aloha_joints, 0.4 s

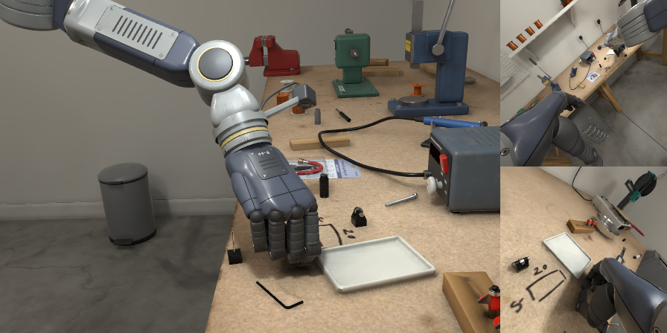R joints 30 73 105 30 48 43 -116, 446 -714 -4, -1 -4 -100, -23 -97 4, 0, tips 18 36 106, 19 54 108, 7 44 73, -10 40 65, -22 39 58. L joints -5 62 -28 88 48 -99 -2, 485 -80 280, -3 -9 -100, -51 86 -6, 96, tips 15 12 123, 21 -106 124, 4 -106 125, -13 -107 122, -28 -104 102. Torso joints 678. Camera 106 -1069 298, 59 73 -35, 76 -65 -7
[-0.091, 1.081, -0.492, 1.531, 0.830, -1.729, -0.038, 1.00, 0.015, 0.012, 0.123, 0.021, -0.106, 0.124, 0.004, -0.106, 0.125, -0.013, -0.107, 0.122, -0.028, -0.104, 0.102, 0.527, 1.272, 1.829, 0.517, 0.837, 0.750, -2.017, 0.00, 0.018, 0.036, 0.106, 0.019, 0.054, 0.108, 0.007, 0.044, 0.073, -0.010, 0.040, 0.065, -0.022, 0.039, 0.058, 0.678]

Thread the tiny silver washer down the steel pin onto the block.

[-0.091, 1.081, -0.492, 1.532, 0.830, -1.730, -0.037, 1.00, 0.015, 0.012, 0.123, 0.021, -0.106, 0.124, 0.004, -0.106, 0.125, -0.013, -0.107, 0.122, -0.028, -0.104, 0.102, 0.518, 1.286, 1.835, 0.536, 0.841, 0.751, -2.031, 0.00, 0.017, 0.040, 0.106, 0.019, 0.051, 0.108, 0.007, 0.044, 0.075, -0.010, 0.040, 0.066, -0.022, 0.039, 0.059, 0.678]
